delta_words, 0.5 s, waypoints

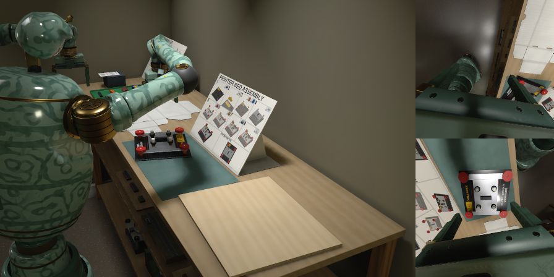R -177 511 1489, -1 100 0, -93 0 -37, 110. L -554 481 1607, 0 100 0, 94 0 35, 110. Base. Camera 720, 0 41 91, 100 -1 0

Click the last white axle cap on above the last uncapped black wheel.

done
